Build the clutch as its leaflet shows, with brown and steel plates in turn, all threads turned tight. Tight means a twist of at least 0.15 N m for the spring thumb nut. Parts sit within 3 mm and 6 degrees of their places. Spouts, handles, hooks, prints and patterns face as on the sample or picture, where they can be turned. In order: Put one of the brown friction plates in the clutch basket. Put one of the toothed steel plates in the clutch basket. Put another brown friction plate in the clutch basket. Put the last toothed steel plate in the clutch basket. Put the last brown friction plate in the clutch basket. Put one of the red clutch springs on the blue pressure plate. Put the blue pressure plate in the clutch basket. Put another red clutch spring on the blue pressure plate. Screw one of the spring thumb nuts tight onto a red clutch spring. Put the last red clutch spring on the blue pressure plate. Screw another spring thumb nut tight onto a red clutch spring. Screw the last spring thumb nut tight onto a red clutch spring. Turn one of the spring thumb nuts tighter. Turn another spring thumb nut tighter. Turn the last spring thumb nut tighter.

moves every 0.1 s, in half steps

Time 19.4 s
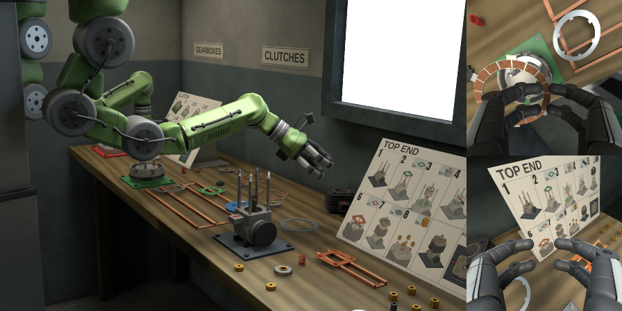C513 R565591582580559492489500401028t518478630i518522631m482522631r482478630e448565550 L422613706500600501501501400007t518513630i518490630m482488630r482511631e381564642

hold
hold
hold
L500526497500496500500
L501550496497492500500
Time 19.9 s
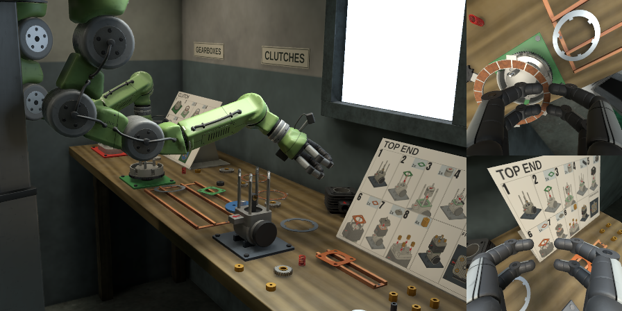C513 R565591582580559492489500401028t518478630i518522631m482522631r482478630e448565550 L422614706500600501502501400007t518513630i518490630m482488630r482511631e381565642

L501556496
L499542499
L497534497
L499524499501498499500
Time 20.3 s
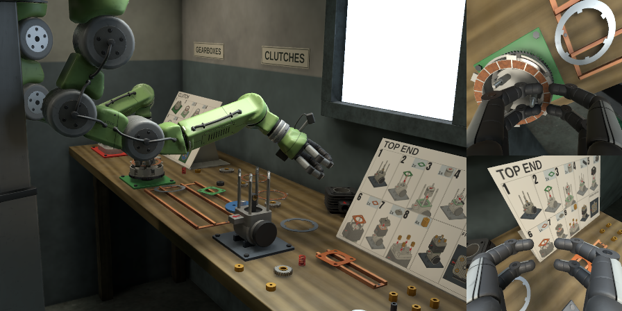C513 R565591582580559492489500401028t518478630i518522631m482522631r482478630e448565550 L423624705500600499505499400007t518513630i518490630m482488630r482511631e381569641

L499512499
L499502499
hold
hold
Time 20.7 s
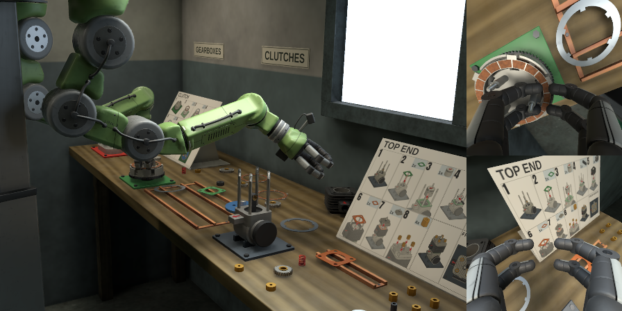C513 R565591582580559492489500401028t518478630i518522631m482522631r482478630e448565550 L423626705500600500505500400007t518513630i518490630m482488630r482511631e381569641

Lt500499499i500503499m500502499r500497498
Lt500500501i500501500m500501500r500499500
Lt500501500i500499500m500499500r500501500
Lt500502500i500498500m500498500r500502501
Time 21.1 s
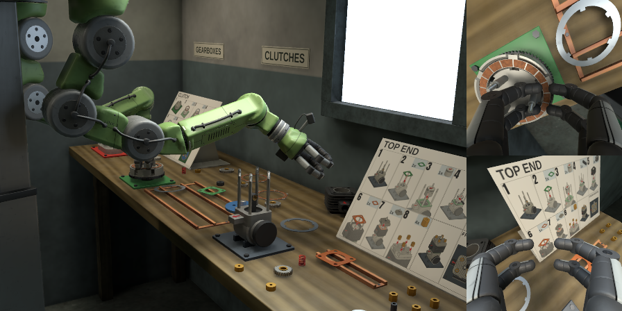C513 R565591582580559492489500401028t518478630i518522631m482522631r482478630e448565550 L423626705500600500505500400008t518513630i518489631m482487631r482511630e381569641

Lt500503499i500497499m500498499r500503500
Lt500504500i500497500m500497500r500504501
Lt500508501i500490500m500491500r500512501
Lt500506501m500490500r500513500
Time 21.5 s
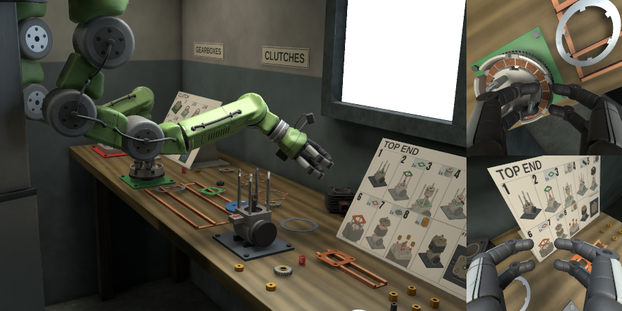C513 R565591582580559492489500401028t518478630i518522631m482522631r482478630e448565550 L423626705500600500505500400021t518520630i518483631m482483630r482517630e381569641

L499500499m500490500r500513500
Lm500491500r500505500
Lr500499500
hold
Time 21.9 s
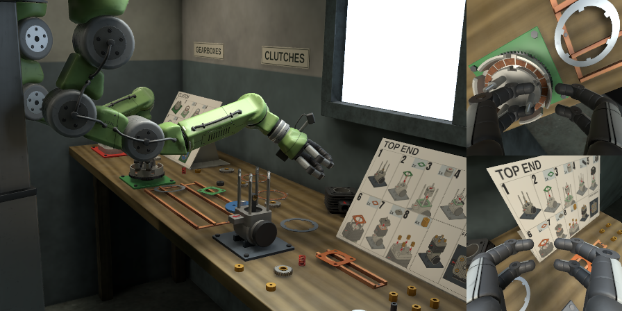C513 R566591581580559492489500401028t518478630i518522631m482522631r482478630e448565550 L423626705500600500505500400028t518522631i518478631m482477629r482524630e381570640

Lm500494501r500497500
hold
hold
L496478504m500495502
L499456504
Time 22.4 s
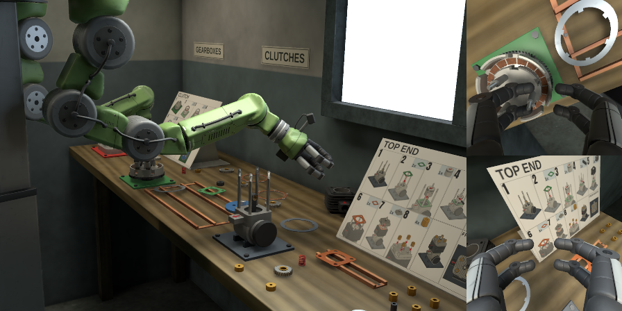C513 R566591582580559492489500401028t518478630i518522631m482522631r482478630e448565550 L423624705500600500505500400028t518522631i518478631m482474631r482522630e381569640

L506434497m500499501
L519430485497496500500m500504500
L551456461496486499500m500505499
L583492436494476497500e530488488
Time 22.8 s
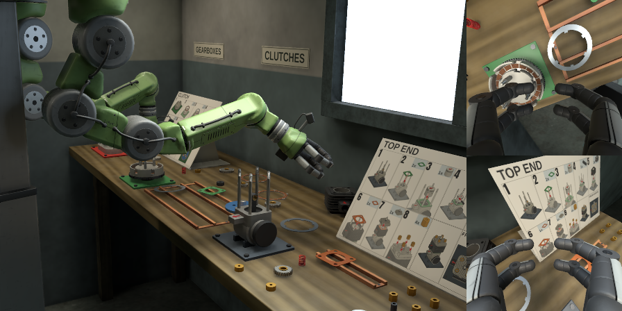C513 R565591582581559492489500401028t518478630i518522631m482522631r482478630e448565550 L430613700501600498512498401028t518522631i518478631m482476631r482522630e383563641

L596524421493470498500e531502481
L589540419493470498500e529508481
L570548426492472497500m500501500e520512480
L553550434493474496500e512516480
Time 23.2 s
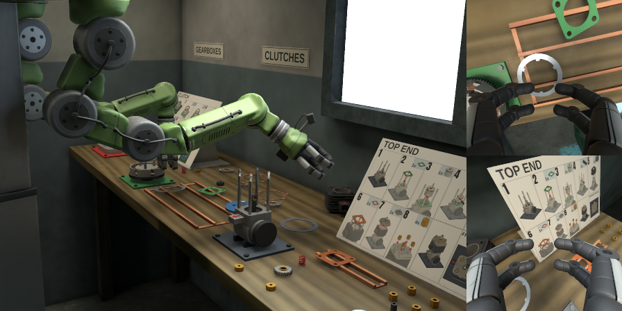C513 R566591582580559492489500401028t518478630i518522631m482522631r482478630e448565550 L447622684503600494532493406028t518522631i518478631m482478630r482522630e389564636

L535542450494480497500e507514485
Re501500501 L523528464497488497500e504512490
L513512482497494497500
hold
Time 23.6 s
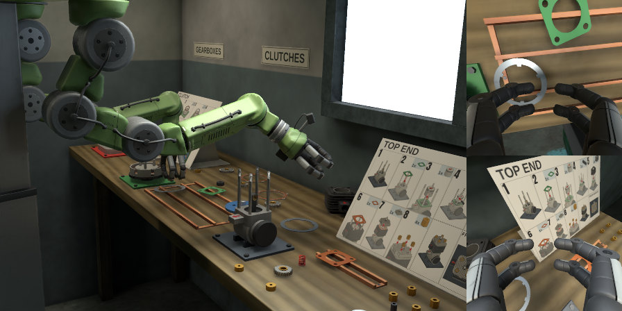C513 R565591582580559492489500401028t518478630i518522631m482522631r482478630e448565550 L452627678504600492540491409028t518522631i518478631m482478630r482522630e390567634

hold
L497500500
hold
hold
hold
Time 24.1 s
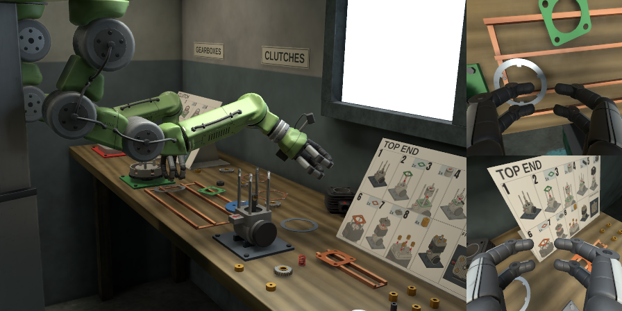C513 R565591582580559492489500401028t518478630i518522631m482522631r482478630e448565550 L452627678505600491540490409028t518522631i518478631m482478630r482522630e390567634

L497516500
L496536501
L494546503
L494542503501500499500
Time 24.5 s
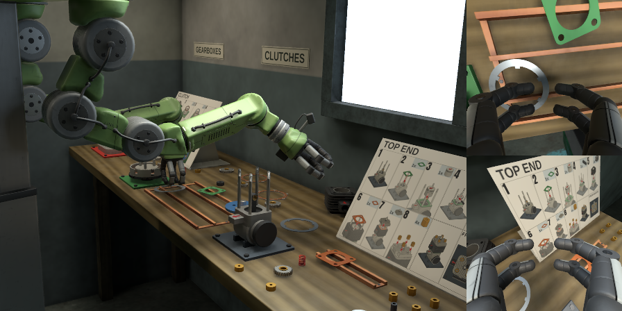C513 R565591582580559492489500401028t518478630i518522631m482522631r482478630e448565550 L452633678504600491540490409028t518522631i518478631m482478630r482522630e390569634

L494534500
L496526499
hold
L499506499
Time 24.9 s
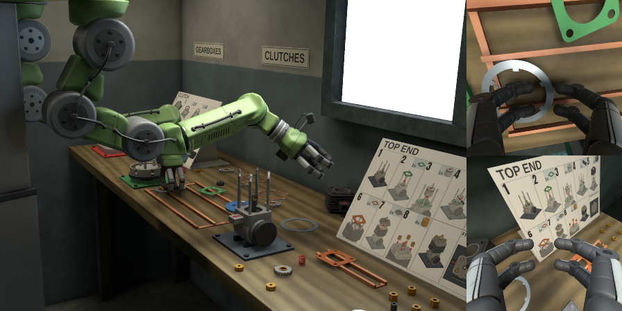C513 R565591582580559492489500401028t518478630i518522631m482522631r482478630e448565550 L451638679505600492540491409028t518522631i518478631m482479629r482522630e389570634

hold
Lm500498503
Lt500498500i500503500m500500503r500498501
Lt500495500i500505500m500503502r500495500
Li500505500
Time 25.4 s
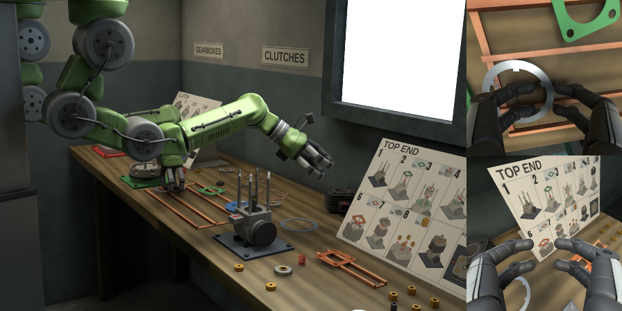C513 R565591582580559492489500401028t518478630i518522631m482522631r482478630e448565550 L451638679505600493540491409024t518520631i518480631m482480629r482521631e389570634

Lt500496500i500505500m500503502r500495500
Lt500497500i500505500m500503502r500495500
Li500505500m500503502r500495500
Lt500497500i500505500m500503502r500495500
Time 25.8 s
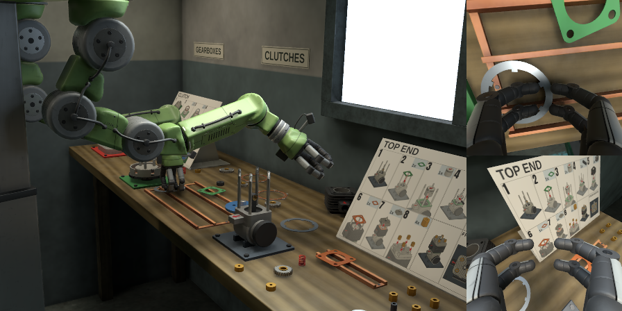C513 R565591582580559492489500401028t518478630i518522631m482522631r482478630e448565550 L451638679505600492540491409013t518516631i518486631m482484629r482515631e389570634

Lt500497500i500505500m500503502r500495500
Lt500496500i500500499m500499502r500500499
Lt500499498i500503498m500501500r500497498
Lt500497497i500507496m500505498r500494497
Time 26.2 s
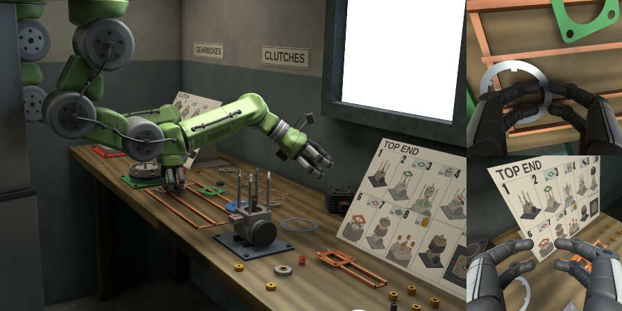C513 R565591582580559492489500401028t518478630i518522631m482522631r482478630e448565550 L451638679505600492540491409011t518514631i518487631m482484629r482514631e389570634

hold
hold
Li500506497
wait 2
L499494496
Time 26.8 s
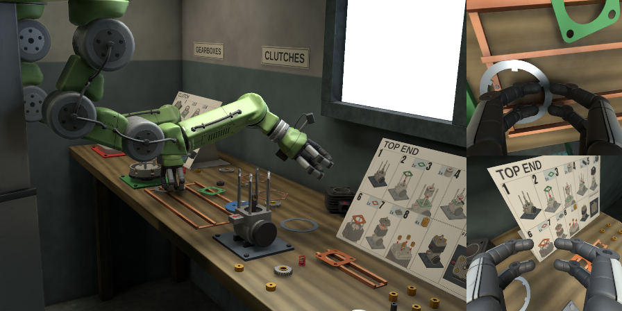C513 R565591582580559492489500401028t518478630i518522631m482522631r482478630e448565550 L451638679505600492540491409010t518514631i518488631m482484629r482513630e389570634

L497480497
L497450500
L496424504
L488404522503506500500
